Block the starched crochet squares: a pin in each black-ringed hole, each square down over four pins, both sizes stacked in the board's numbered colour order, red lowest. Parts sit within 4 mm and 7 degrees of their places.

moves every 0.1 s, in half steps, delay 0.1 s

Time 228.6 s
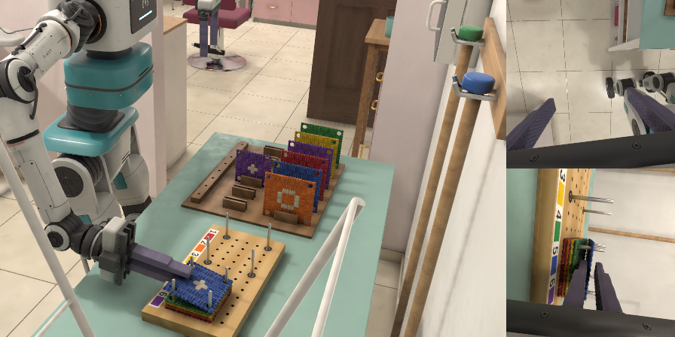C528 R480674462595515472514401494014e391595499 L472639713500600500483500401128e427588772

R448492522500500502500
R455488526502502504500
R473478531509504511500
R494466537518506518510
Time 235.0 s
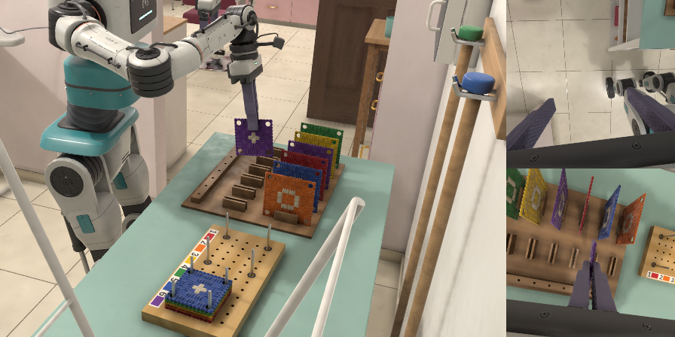C528 R509642569519597483476487404005e454591521 L471639713500600500483500401128e427587772

R485460425470480487500
R484480417470480487500
R485496411471480489500
R485510407469478490500
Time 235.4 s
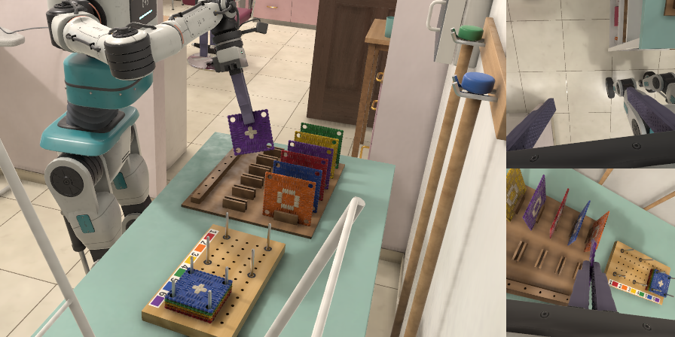C528 R506633553532588466488468406005e444583513 L471639713500600500483500401128e427587772

R483520407469478490500
R483522409471480489500
R483522411471480489500
R484522413471478489500
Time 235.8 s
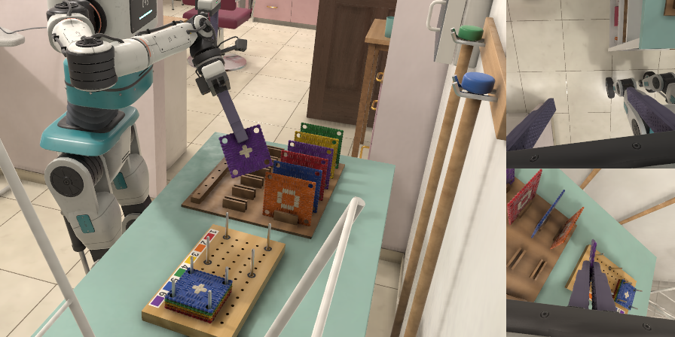C528 R502637531547574452500446416005e423587502 L471639713500600500483500401128e427587772

R484520415470478487500
R484518417470478487500
R482516420470478487500
R483516421472480487500
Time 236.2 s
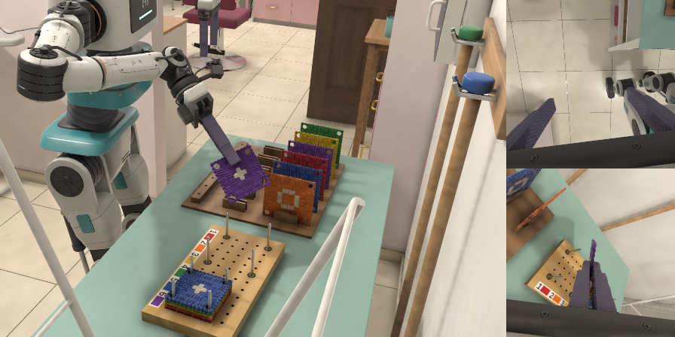C528 R499641514560560447507430429005e405590498 L471639713500600500483500401128e427587772

R481518422472480485500
R481522422470478485500
R479524424470478487500
R477526426470478487500e447492510
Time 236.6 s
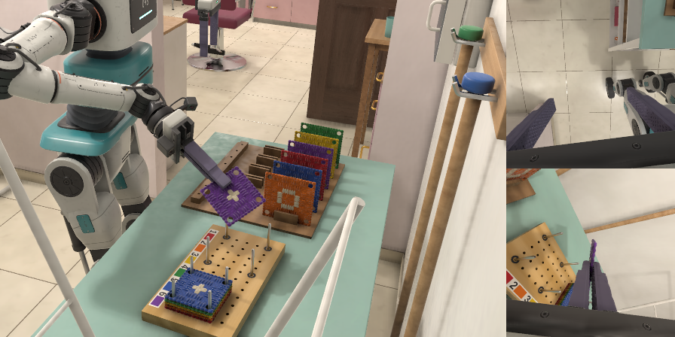C528 R494646495575540447509414449005e381588500 L471639713500600500483500401128e427587772

R475528426470478487500e461496509
R473530427470478487500e479500507 Le502502500
R471530429470478487500
R470530431470476487500
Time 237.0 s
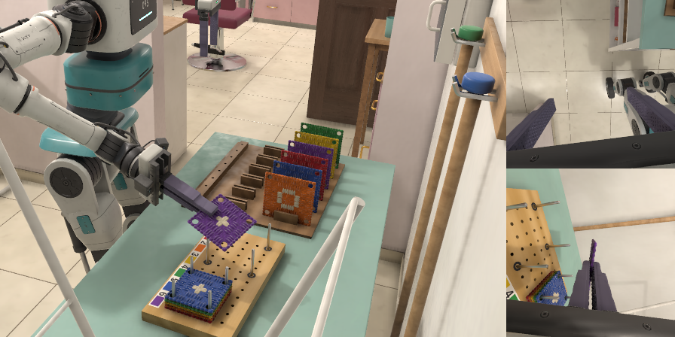C528 R489652481584523452508406468005e376587502 L472639713500600500483500401128e427587772

R472530435471476489500
R475534443473478491500e555518485
R476538452477482491500
R482534468483486492500
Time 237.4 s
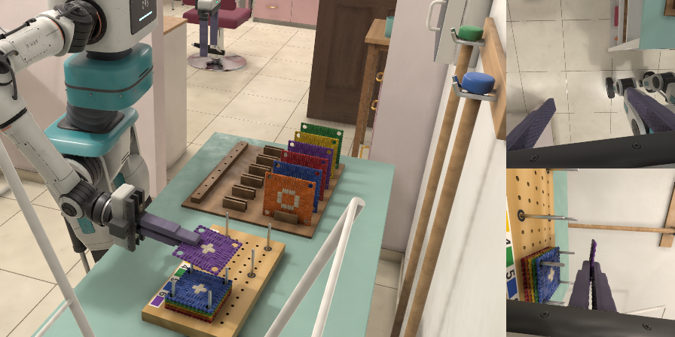C528 R482660465594505466503400493005e387592499 L472639713500600500483500401128e427586772

R489526479487490495500
R497514488494496497500
hold
hold
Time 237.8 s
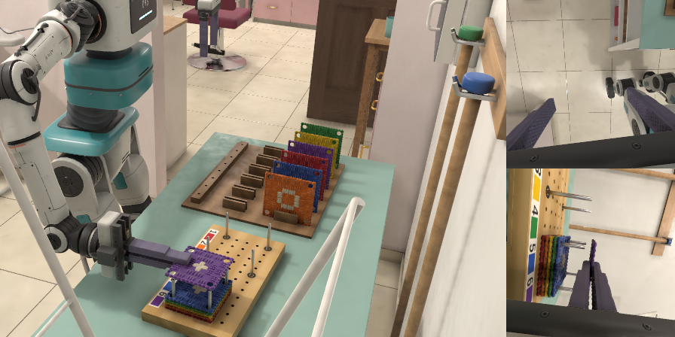C528 R480665462596500472500400500005e393596499 L471639713500600500483500401128e427586772

hold
R500512500500500502500
R500524500500500504500
R502528500503500506500
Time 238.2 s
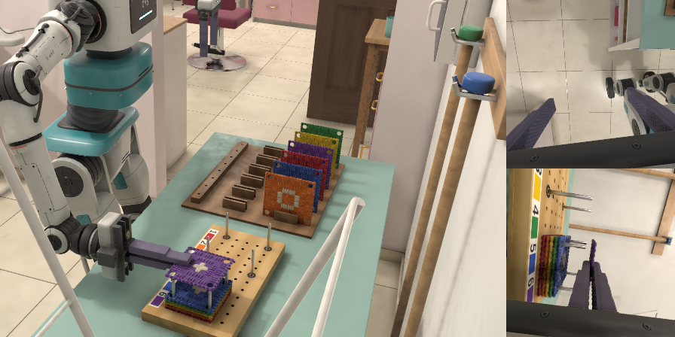C528 R480666461596500472500400500005e394597499 L471639713500600500483500401128e427586772

R502524500503502510500
R500516500504502514500
R500508500506500513500
R500506500506498513500
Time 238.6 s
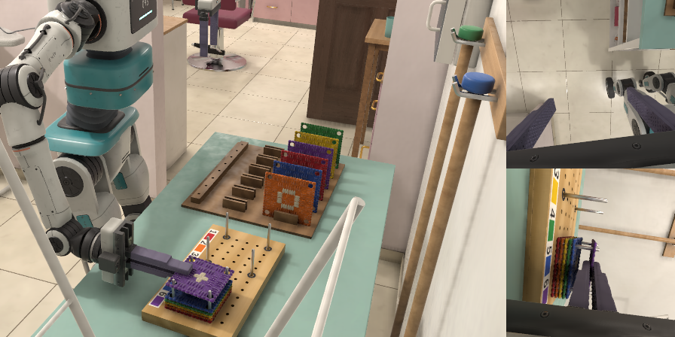C528 R480671461595507471507400498005e394597499 L472639713500600500483500401128e427586772

R500506500505500511510
R500502500503500506509
hold
hold
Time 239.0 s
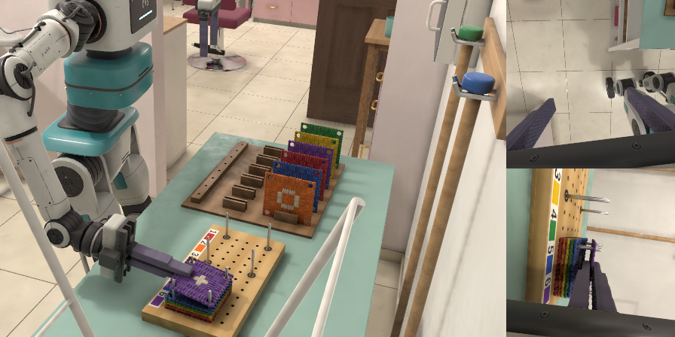C528 R480672461595515472514401494005e390594499 L471639713500600500483500401128e427586772

hold
hold
hold
hold
R485500506
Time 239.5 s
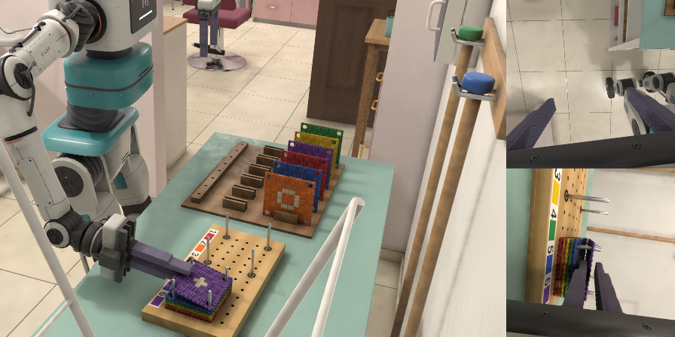C528 R480672461595515472514401495014e390594499 L471639713500600500483500401128e427586772

R469498512
R456496517
R454500520
R470516518
